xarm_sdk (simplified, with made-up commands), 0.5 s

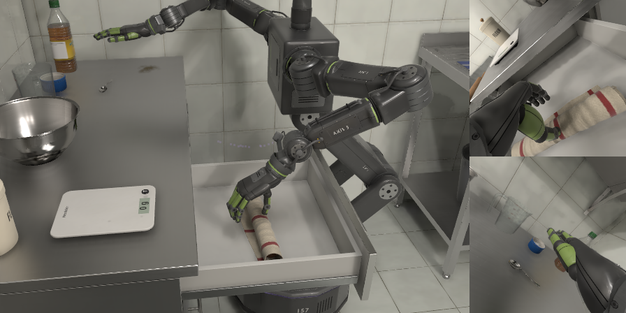R 616 -220 1032, 47 -2 -89, 89 -1 47, 29, tips 56 104 74, 27 143 97, 4 153 102, -18 145 97, -40 123 85. L 241 487 826, 3 1 -100, -100 -7 -3, 60, tips 15 -9 125, 21 -84 125, 4 -84 125, -12 -85 121, -28 -87 109. Base. Camera 379 1450 1572, -9 -86 -51, -99 10 -1
right.set_servo_cartesian([615.6, -220.5, 1031.7, 152.3, 0.6, 89.3])
right.set_gripper_position(259)
right.move_thumb(55.9, 103.8, 74.2)
right.move_index(26.6, 142.9, 96.7)
right.move_middle(4.4, 153.2, 101.6)
right.move_ring(-17.8, 144.5, 97.3)
right.move_little(-39.9, 122.9, 85.1)
left.set_servo_cartesian([241.4, 486.7, 826.2, -178.4, 0.4, -85.9])
left.set_gripper_position(532)
left.move_thumb(15.2, -9.2, 124.6)
left.move_index(20.7, -84.5, 125.1)
left.move_middle(3.6, -84.0, 124.8)
left.move_ring(-12.3, -84.9, 121.2)
left.move_little(-27.9, -87.3, 108.8)
base.move(0.0, 0.0, 0.0)

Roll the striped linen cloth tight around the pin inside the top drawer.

right.set_servo_cartesian([615.8, -220.3, 1032.0, 152.3, 0.7, 89.3])
right.set_gripper_position(260)
right.move_thumb(56.2, 103.7, 74.1)
right.move_index(26.5, 143.0, 96.7)
right.move_middle(4.4, 152.9, 101.8)
right.move_ring(-17.9, 145.2, 97.1)
right.move_little(-39.8, 122.8, 85.5)
left.set_servo_cartesian([239.4, 486.1, 816.5, -178.5, 0.3, -86.0])
left.move_thumb(14.6, -9.8, 125.0)
